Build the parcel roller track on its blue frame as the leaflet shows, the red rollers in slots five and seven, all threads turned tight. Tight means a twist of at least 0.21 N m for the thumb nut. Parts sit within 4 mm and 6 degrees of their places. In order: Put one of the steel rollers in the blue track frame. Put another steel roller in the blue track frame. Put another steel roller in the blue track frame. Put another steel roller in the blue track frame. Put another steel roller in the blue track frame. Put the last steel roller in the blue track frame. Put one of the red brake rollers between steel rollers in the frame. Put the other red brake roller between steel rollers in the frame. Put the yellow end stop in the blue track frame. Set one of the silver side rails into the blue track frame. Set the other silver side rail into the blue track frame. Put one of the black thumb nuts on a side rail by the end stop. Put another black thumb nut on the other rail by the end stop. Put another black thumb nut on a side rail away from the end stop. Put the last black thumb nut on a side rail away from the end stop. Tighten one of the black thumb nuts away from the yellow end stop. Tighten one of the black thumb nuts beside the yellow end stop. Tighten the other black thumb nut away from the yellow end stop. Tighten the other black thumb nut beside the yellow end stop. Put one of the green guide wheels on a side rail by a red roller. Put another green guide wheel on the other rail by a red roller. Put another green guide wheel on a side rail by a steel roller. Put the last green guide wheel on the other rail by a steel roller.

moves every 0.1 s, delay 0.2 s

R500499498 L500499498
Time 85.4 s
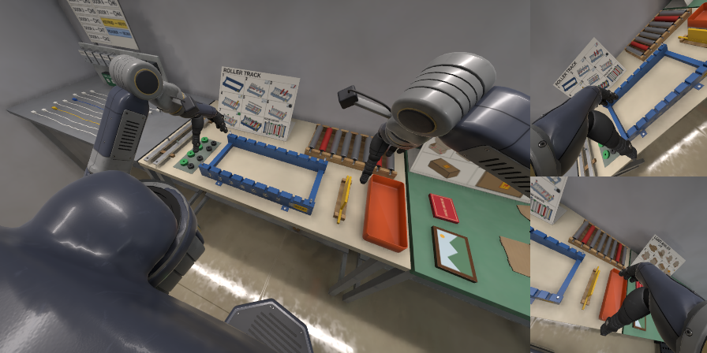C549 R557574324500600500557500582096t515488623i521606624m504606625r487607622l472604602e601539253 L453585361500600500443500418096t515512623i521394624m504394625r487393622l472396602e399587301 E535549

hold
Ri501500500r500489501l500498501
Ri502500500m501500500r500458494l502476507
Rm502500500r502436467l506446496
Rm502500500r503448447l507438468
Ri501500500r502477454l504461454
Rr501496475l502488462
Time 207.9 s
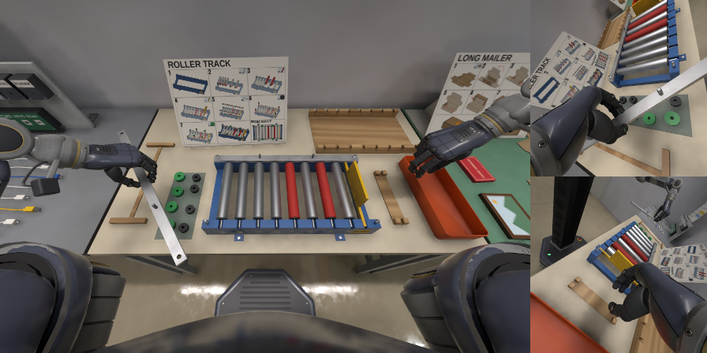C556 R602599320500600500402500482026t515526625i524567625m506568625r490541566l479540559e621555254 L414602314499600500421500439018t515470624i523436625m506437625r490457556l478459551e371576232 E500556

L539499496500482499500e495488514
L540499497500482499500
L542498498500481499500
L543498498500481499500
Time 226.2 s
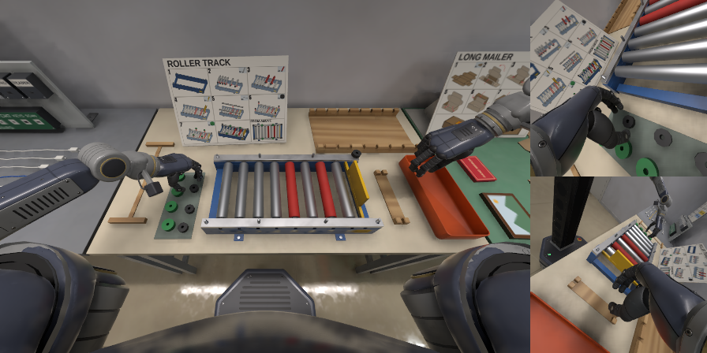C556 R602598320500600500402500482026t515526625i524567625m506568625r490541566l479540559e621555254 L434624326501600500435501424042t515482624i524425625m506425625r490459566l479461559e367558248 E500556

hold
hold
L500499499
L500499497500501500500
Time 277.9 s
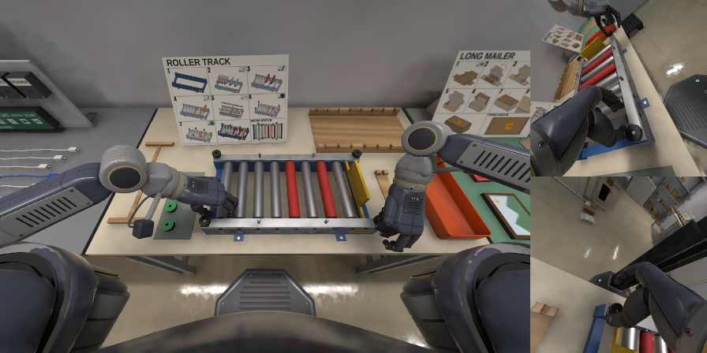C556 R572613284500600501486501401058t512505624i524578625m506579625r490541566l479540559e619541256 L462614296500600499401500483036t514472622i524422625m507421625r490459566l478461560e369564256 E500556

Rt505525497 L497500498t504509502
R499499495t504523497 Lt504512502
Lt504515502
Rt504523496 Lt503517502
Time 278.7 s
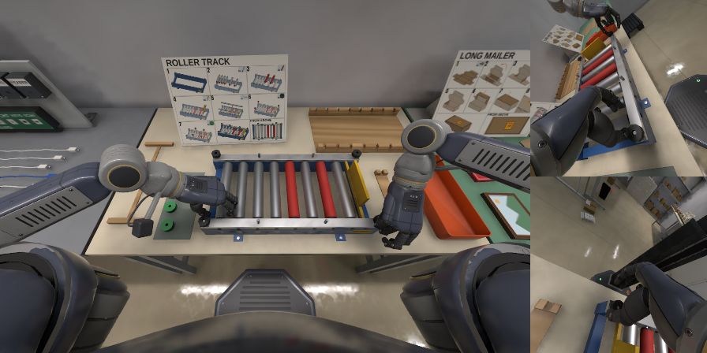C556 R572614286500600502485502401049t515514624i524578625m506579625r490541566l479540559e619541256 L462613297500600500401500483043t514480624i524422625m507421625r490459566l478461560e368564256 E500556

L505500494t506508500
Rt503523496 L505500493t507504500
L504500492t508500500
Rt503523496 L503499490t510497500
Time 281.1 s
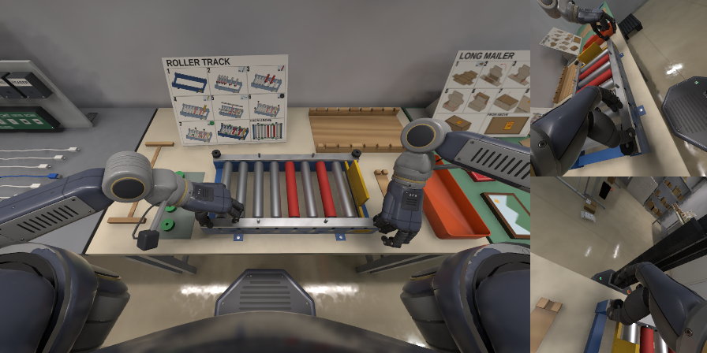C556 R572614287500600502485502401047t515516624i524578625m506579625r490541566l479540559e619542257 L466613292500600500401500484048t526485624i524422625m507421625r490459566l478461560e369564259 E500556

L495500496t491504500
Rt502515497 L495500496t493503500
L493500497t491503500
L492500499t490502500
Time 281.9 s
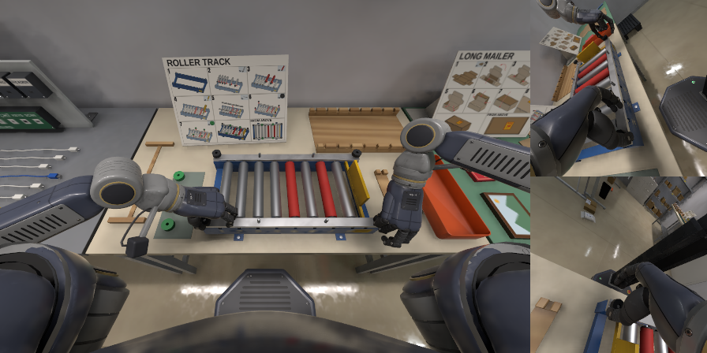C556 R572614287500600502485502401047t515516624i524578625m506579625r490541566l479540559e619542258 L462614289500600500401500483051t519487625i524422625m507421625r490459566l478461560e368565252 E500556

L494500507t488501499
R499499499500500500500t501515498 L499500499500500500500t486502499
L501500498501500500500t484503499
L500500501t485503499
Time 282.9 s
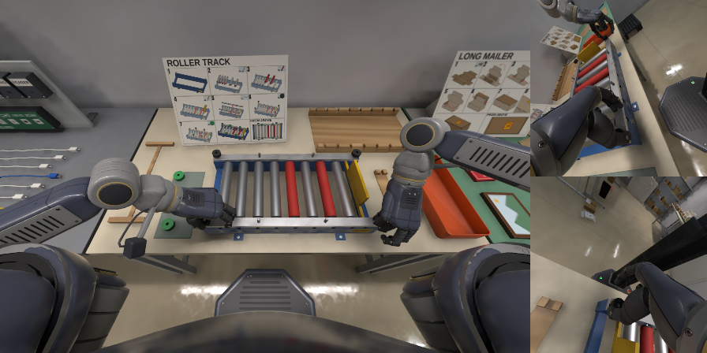C556 R572614288500600503485503401046t515518624i524578625m506579625r490541566l479540559e619542258 L462614289500600499402500482048t516485625i524422625m507421625r490459566l478461560e368565250 E500556

R499499497t501509499 L493499507
L493500508t486502499
Rt501509499 L494500509t485504499
Rt501509499 L494499511t483505498
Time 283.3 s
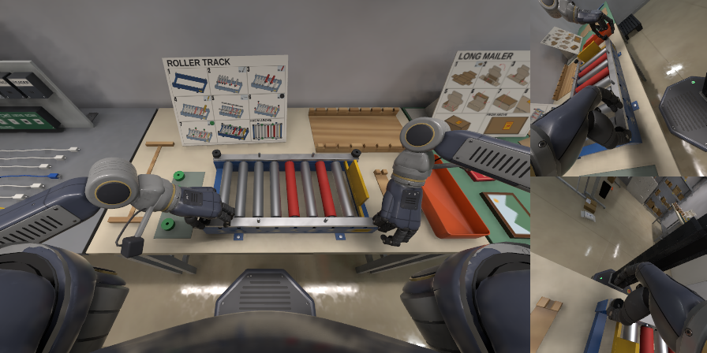C556 R572614288500600503485503401046t515517624i524578625m506579625r490541566l479540559e618542259 L460614290501600500402501483046t518483624i524422625m507421625r490459566l478461560e367565249 E500556

Rt501509499 L495499512t482506498
L496500513t480506498
Rt501508499 L497500514t478505498
L498500514t476504498
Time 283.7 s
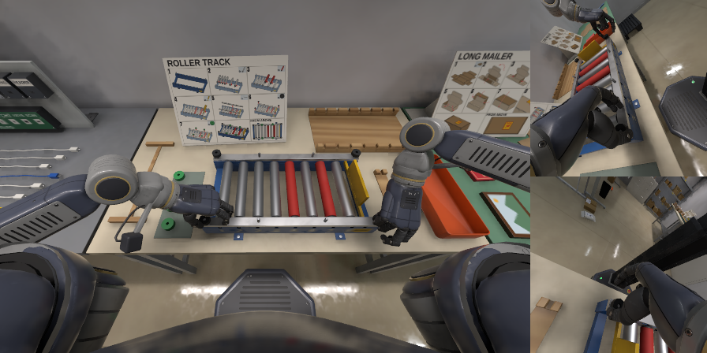C556 R572614288500600503485503401047t515516624i524578625m506579625r490541566l479540559e619542259 L460613291501600499402500483047t521484624i524422625m507421625r490459566l478461560e367566249 E500556

L499500515t474503497
R499500501500500500500 L499500500500500500500t473502497
Lt478493496
Lt506496501
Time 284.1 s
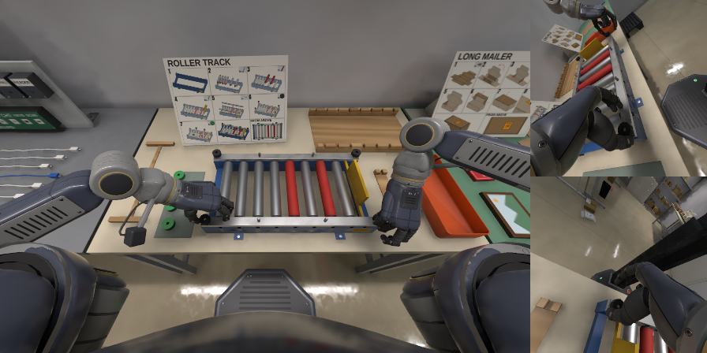C556 R572614288500600503485503401047t515516624i524578625m506579625r490541566l479540559e619542259 L459613294500600500402500481055t506492624i524422625m507421625r490459566l478461560e368566252 E500556

Rt500504500 Lt515496502
Rt500503500 Lt515496502
Rt500503500 Lt516495502
R499499498t500502499 L499499499t518495502
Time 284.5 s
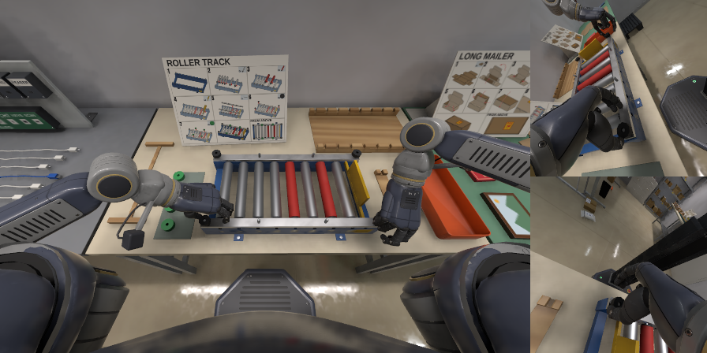C556 R572614288500600503485503401044t516519624i524578625m506579625r490541566l479540559e619542258 L460614292500600499402500482051t501488622i524422625m507421625r490459566l478461560e368566250 E500556

R498498501 L494494507t520494502
R496497504t499501500 L490489511t520494501
R495497507t498500500 L491486503t515495500
R495498507t498499500 L493487494t505497500
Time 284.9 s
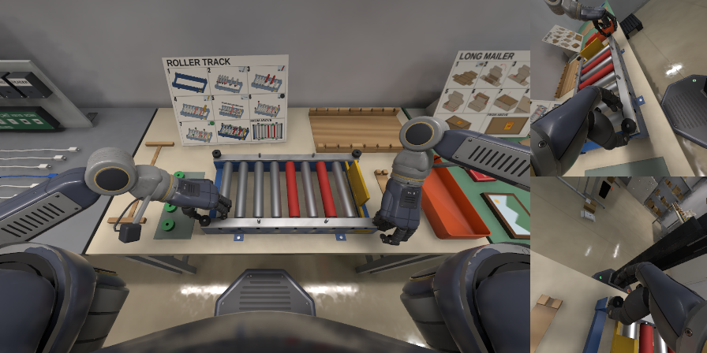C556 R572613289500600503485503401044t517519624i524578625m506579625r490541566l479540559e619542259 L458612295500600499401500483049t516486625i524422625m507421625r490459566l478461560e368566250 E500556

Rt499497500 L494495489t494502500e498496485
R499499501t500497500 L495503488t491503500e499500484
Rt500497500 L497511493t492503500e500505490
L499515497e501507496
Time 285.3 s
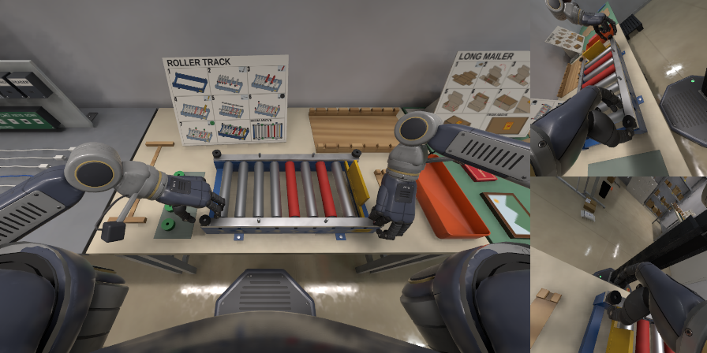C556 R570613291500600503485503401045t515518624i524578625m506579625r490541566l479540559e618543262 L455609293501600499402500482046t521482625i524422625m507421625r490459566l478461560e367564246 E500556

L500510499t498501500
hold
hold
hold
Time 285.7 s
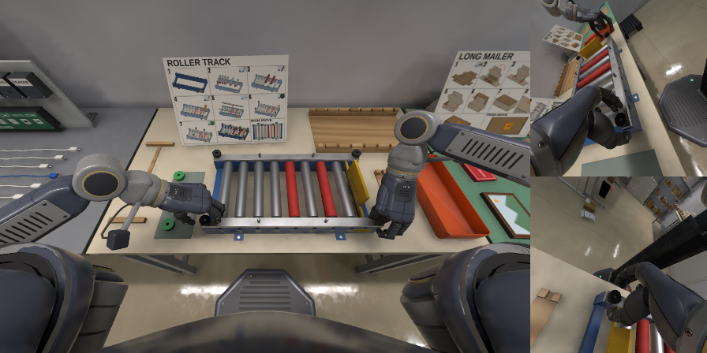C556 R570613292500600503485503401048t515516624i524578625m506579625r490541566l479540559e618542262 L454613292501600499402500482048t516485624i524422625m507421625r490459566l478461560e368567243 E500556

hold
hold
L498499498
hold
L499499498
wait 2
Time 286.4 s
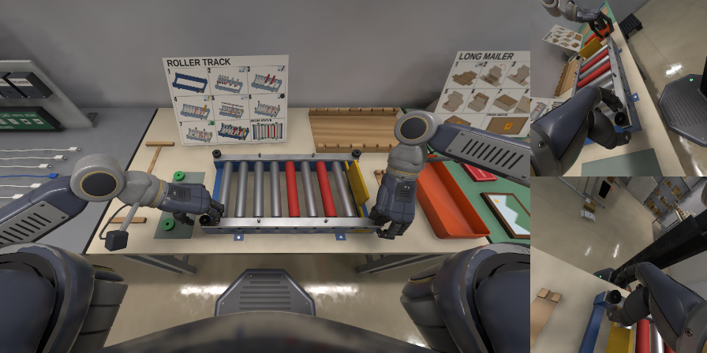C556 R570613292500600503485503401048t515516624i524578625m506579625r490541566l479540559e618542262 L454613291500600499402500482048t515485624i524422625m507421625r490459566l478461560e367566242 E500556

R501501499498499500500t500504500i500496500m500496500 L501501500501500500500t500496500i500504500m500504500
R501503500497499500500t500505500i500495500m500495500 L502502501t500495500i500505500m500505500
Ri500495500m500495500 Lt500495500m500505500
Rt500504500i500495500m500495500 Lt500495500i500504500m500505500
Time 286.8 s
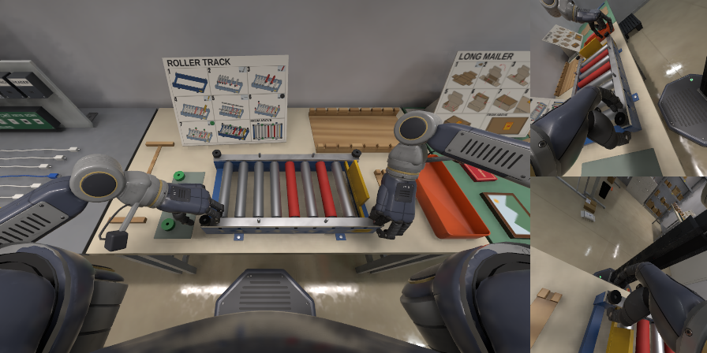C556 R571613291500600501486501401044t515517624i524577625m506577625r490541566l479540559e618543264 L454613291500600499402500482045t515483624i524424625m507423625r490459566l478461560e368567242 E500556

Rt500503500i500495500m500495500 Lt500496500i500504500m500505500
Rt500503500i500495500m500495500 Lt500496500i500504500m500505500
Rt500503500i500495500m500495500 Lt500496500i500504500m500505500
Rt500503500i500495500m500495500 Lt500496500i500504500m500505500
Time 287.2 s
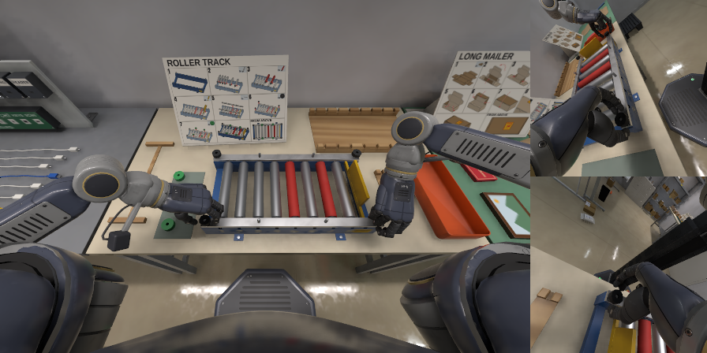C556 R571614292500600500486500401034t515521624i524571625m506571625r490541566l479540559e618543264 L454614292500600500402500482034t515478625i524429625m507429625r490459566l478461560e368567243 E500556

Rt500503500i500495500m500495500 Lt500495500i500504500m500505500
R500500499500502500500t500503500i500495500m500495500 L500500499501503500500t499495500i500504500m500505500
R500500499500513500500t500504500i500495500m500495500e502498492 L500500499501514500500t499495500i500504500m500501500
R500500499500526500500t500499500i500499500m500499500 L500500499500526501500t500500499i500502500
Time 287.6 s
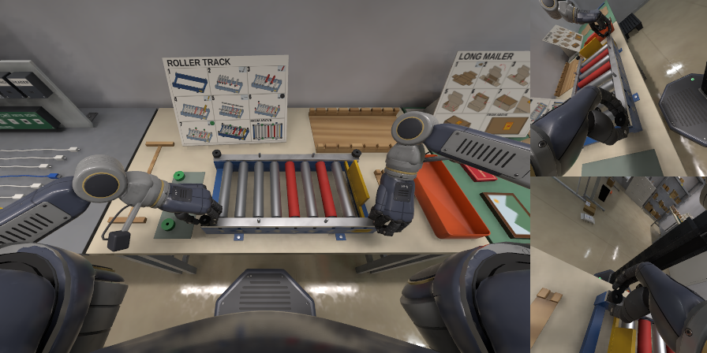C556 R571614292500600500486500401025t515525624i524565625m506565625r490541566l479540559e618543264 L454614292500600500402500482025t516474625i524434625m507434625r490459566l478461560e368567243 E500556

R500499500500532500500t502512497i499495498m500494497r500500499l500500499 L500500499500531501500t501487496i499505498m499507497r500500499l501500499
R500500500500532500500t504524492i498490496m499488494r500500497l500500497e506501474 L500500499500532500500t502475491i498511496m499513494r500500497l501500497e506500536
R500500500501532500500t504532488i497484494m499483492 L500500499500533500500t503467486i498515494m499517492
R499499500501532500500t504529489m499482492r500500497e504500470 L500499499500533500500t501468487i498515495r500500497l501500497
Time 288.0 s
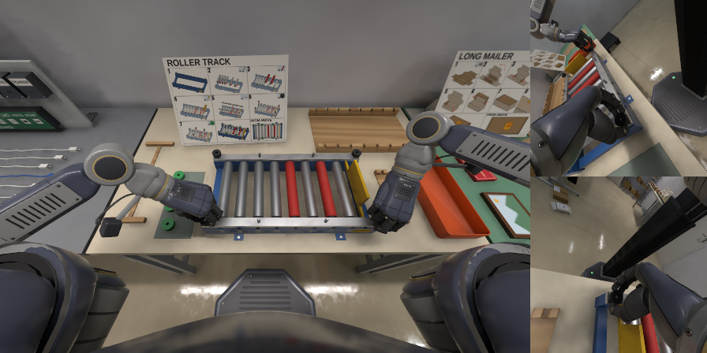C556 R571613292500600500455500411022t515526624i524562625m506564626r490541566l479540559e619544257 L454613292500600500401500515021t516472624i524435625m506435625r490459566l479461560e368568252 E500556

R499499499501533501500t506529489i497485494m499480491r500500497l501501498 L500499498499532500500t498469487m500515494r500500497l501499497
R498499500501533501500t509529489l501501498e501498468 L499499497499532500500t494469487m500513494e513496537
R498499501501533500500t513529489i497487495r500500497l501501498 L499499497500533500500t492469487r500500497l500500498
R498499502501533500500r500500497l500500498e497496467 L499499498500533500500t491469487r500500497l500500498
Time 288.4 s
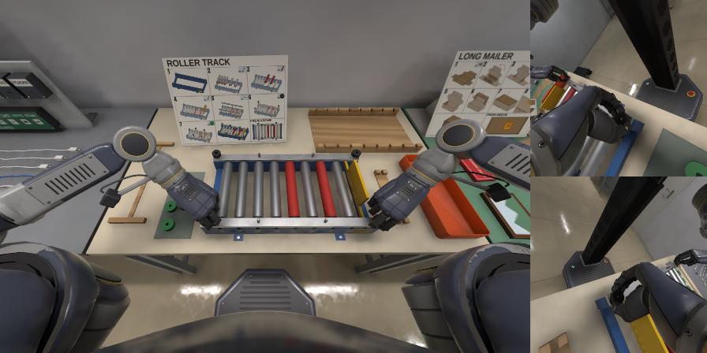C556 R571614291500600499418500443017t508530623i524559624m506565626r490540562l479540556e621544243 L454614292500600500420500560017t523470624i523436625m505439624r490459562l479461556e372568268 E500556

R499499502501533500500t516529489l500500498 L500499499500533500500t489470487l500500498
R499499502501531500500t516530488r500501497l500500498 L499499499500531501500t487471487r500499497l500499498e519493530
R500499503501520500500 L499499498500520501500
Rt519530488m500479490l500501498 Lt484472487m502512494l500499499
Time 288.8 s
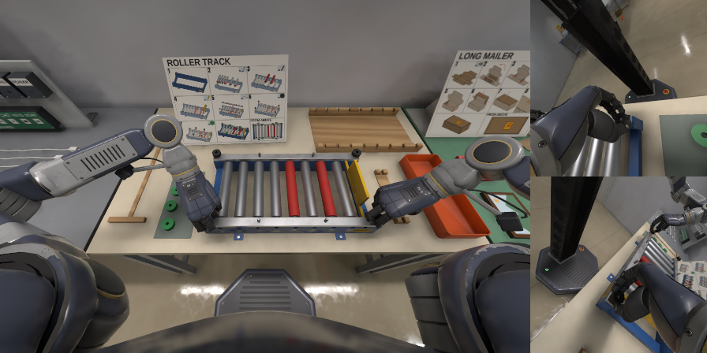C556 R570614291500600499401500487016t506530623i524558624m505565626r490540559l479541553e620542229 L454613292501600500458500591014t526468624i523437625m504440624r491460559l479460553e380567283 E500556

L499499499t482472487r499499499l500499499
Rt512529488i498491496r499501499
Rt508522492i498493497m501483493 Lt489477491i499511496m501509496
R500498505t503508498i499498499m501494498r500501500 Lt494492498i499504499m500503499r501500500
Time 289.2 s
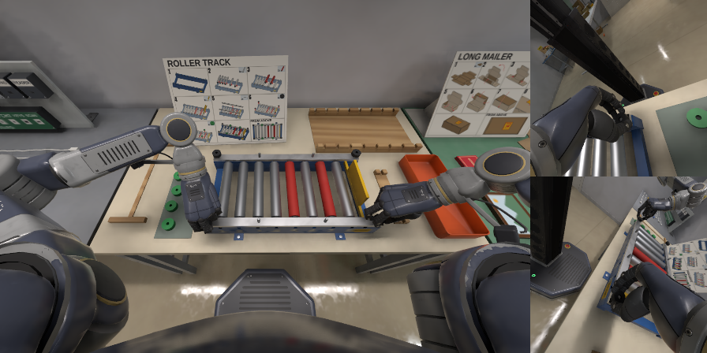C556 R570614291500600499400500504015t513530623i524556624m504565626r490541557l478541551e619542225 L454614292500600500473500596014t527467623i523437625m505440624r490459557l479459552e383566288 E500556

Rt500499500i500501500m500501500r501499501l500500501 L499498499t500501500i500499500m500499500l500501501
R500498504t500498500i500502500m499502500 Lt499502500i500498500m500498500
R500498504501498499500t500497500i500503500m499502500 L498499499500497500500t499503500i500497500m500496500
R499498504501481499500t500496500i500504500m499503500e505502522 L498499499501480500500t498503500i500496500m500496500
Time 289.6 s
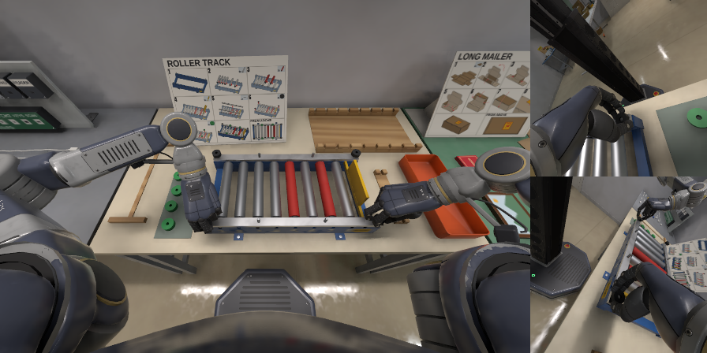C556 R570614291500600499400500504019t512529623i525558624m505567627r491542557l478542551e618542225 L454614292500600500474500597017t528469624i524435625m504439625r491458557l478459552e383566288 E500556

R499498503501462500500t501492501i501513501m500507499r499499502l501498503e507504542 L499500500501461500500t493510500i500492500m500489500r499501502l501501503e478504464
R498498502501452501500t502493501i500515501m501506499r499499506l500499503 L499500500500453500500t490509500i500494500m501490500r499502506
R498499501500450500500i499514500m502503499l501497504e502503553 L499500499500452500500m502493500r499501506e477503449
R499500499500451499500i498505500m502499499r500500503l500499504 L499499498500452499500t494502500r500500503l500499504
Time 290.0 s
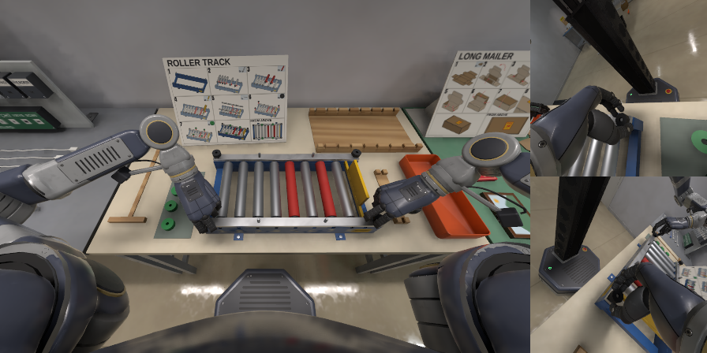C556 R571613292500600500406500467031t513523624i526567625m504573626r490540558l479540553e620543233 L454613292500600500439500579030t524476624i524429625m504431625r491459558l479460553e377566279 E500556

R500499498500451500500t501500500i498499500r500500502l500499504e494499547 L499499498501452499500r500500502l500500503e486501444
R500499498500451500500r500500502 L500499499501451500500t498500501r500500502l500500503
R500499499500455499500i500498500e489491539 L500500499500455500500e493493453
R499500500499472500500r500500502l501500501 L500499499500473499500r500500502l500500502
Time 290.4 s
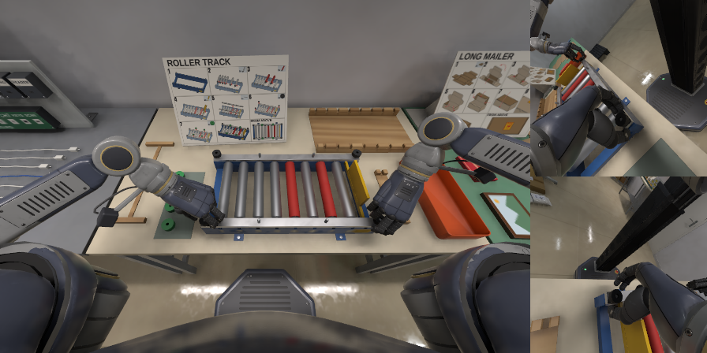C556 R571613292500600500454500411039t515520624i524575625m506573625r490540563l478539558e620544254 L454613292500600500401500517038t516480624i524427625m506427625r490460563l479460558e369568256 E500556

Re496494510 L500499499500491499500r500500502
R500500499500499500500
hold
Rt500503500i500496500m500496500 Lt499495500i500503501m500503501
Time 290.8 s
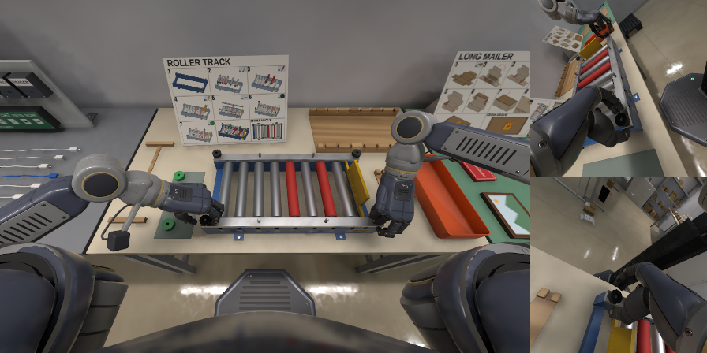C556 R571613292500600500486500401038t515520624i524573625m506573625r490540565l479539559e617541265 L454613292500600500401500483038t516480625i524427625m506427625r490460566l478461560e367566243 E500556

Rt500504500 L500501499500500501500t499494500m500504501
R500500499t500504500i500496500m500496500 Lt500494499i500504500m500504500
Rt500504500i500496500m500496500 L500501499t500494500i500506500m500506500
Rt500503500i500496500m500496500 Lt500495500i500506500m500506500
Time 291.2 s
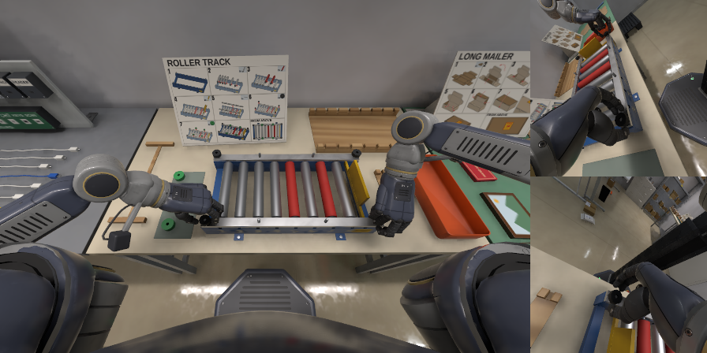C556 R570613292500600500486500401032t515523624i524570625m506570625r490540565l479539559e617541264 L454614292500600500401500483031t515476625i524430626m506430626r490460566l478461560e367566243 E500556

Rt500503500i500496500m500496500 Li500505500m500505500
Rt500504500i500496500m500496500 Lt500502500i500506500m500506500
Rt500499500i500496500m500496500 Lt500493498i500504499m500503499
R500500499501502500500i500496500m500501500 L500500499500502500500t502480494i499510497m500509496r500500498l501500498
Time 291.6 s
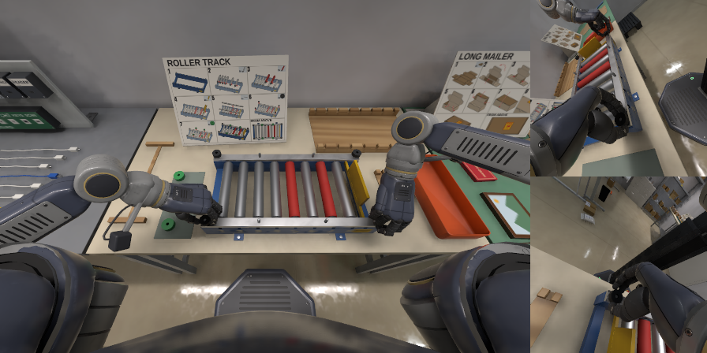C556 R571613292500600500486500401024t515526624i524566625m506565625r490540565l479539559e617541264 L454614292500600500401500483022t515472625i524435626m506435626r490460566l478461560e367566243 E500556

R499500499501514499500i500495500m500501500 L499500499500513500500t503468487i498514494m499513493r500500497
R499500499500526500500t501508499i499497499m500497499e505502483 L499499499500526500500t504466486i497516494m499515493l501500497
R500500500500531501500t502521495i498492497m500490497r500501498l500501498 L500499498500532500500t503467486i497517494m499516493r500500497
R500500500500532500500t502522494m500490496r500500497l501500497e506500474 L501499498500533500500t500468486i497519493r500500497l501500497e506500537
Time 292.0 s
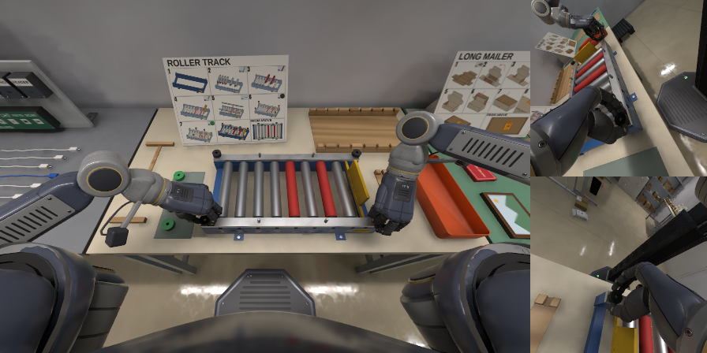C556 R570613292501600500472501404024t515525624i524562626m506565625r490540566l479539559e618541263 L454614292500600500400500497018t517470624i524436625m506437625r490460564l479461558e368567246 E500556

R499499499501533500500t503521493i498490496m499489495 L500499497500533500500t497468487m501514494
R499499499501533500500t506523492i498488496m499486494r500500497l501500497e504499469 L500499497499533500500t493468486m501512494r500500497l500500498
R498499499501532501500t510526491i497487495m499484493r500500497 L499499497499533500500t491468486l500500498
R497499501501533501500t514529489m499482492l500500498e501498469 L499499498500533500500e514495538
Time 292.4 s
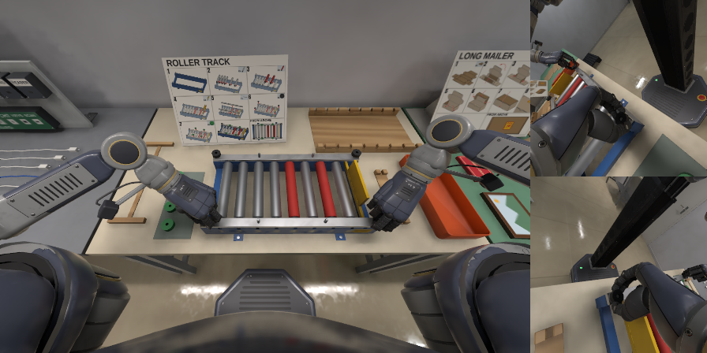C556 R571614291501600500430501429018t508530623i524561625m507566625r490540563l479539557e620541251 L454614292500600500410500544016t524469624i524437625m505439625r490460561l479461555e370567260 E500556

R497499502501533500500t515531487m498481491r500500497l500500498 L499499498500533501500t487469486i497516494r500499497l500499498
R497499503501533500500m497480491l500500498e497496469 L498499498500533501500t483470487l500499498
R497499503501534500500t514530488r500501497l500501498 L498499499499534500500t481470486
R498499503501532500500t517530487m498478490 L500499501500531500500t492472487m500512494r499499499l500499499e518495530
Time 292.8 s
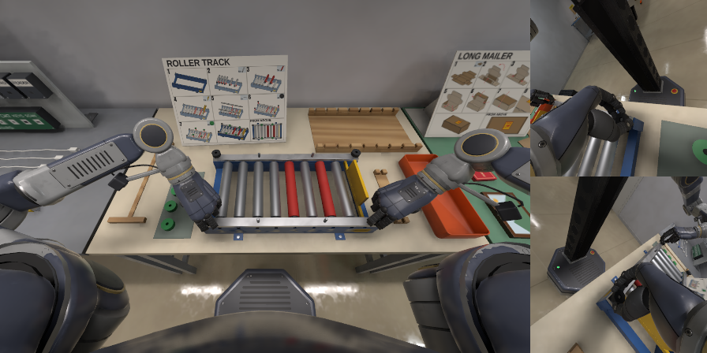C556 R571614291501600499405500469017t508530623i523558624m508567625r490540559l479539554e620541237 L454614292500600500441500581012t530467623i524438625m505441624r490460558l479460553e375567276 E500556

R498499504502520500500 L501499502501519500500
R499499505502508500500t511529487i498493497r499501499l500501499 Lt493474488i498513495m500515493r499498499l500499499
Rt508530487i498492497m498476489 Lt491485493
Rt496521491i499492497m498481493r500501499l500501499 L503499504500500500500
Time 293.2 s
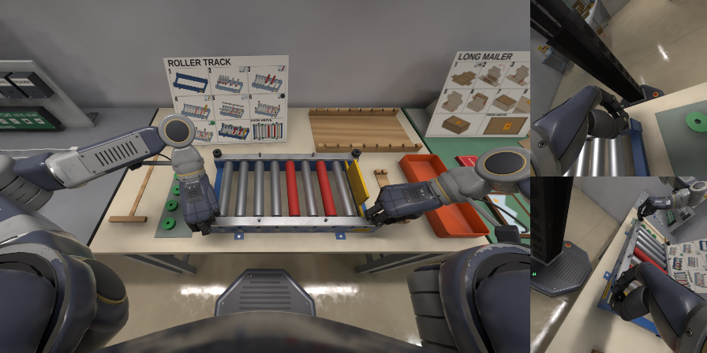C556 R571614291501600499400501504009t521536622i523554623m508565625r490541557l479540552e618539226 L454614291500600500474500597000t528453618i523444624m505441624r490459557l478459551e382565288 E500556

Rt494512495r500502499l500501499 Lt491485493i498513495m500515494
Rt493513494i498489496m495484493 Lt491484492
Rt496512494m497483492 Lt494485493
R504499505t494503499i499494498m498489495r500499502l500499501 Lt493494498i498506498m501508496r500501502l500501501
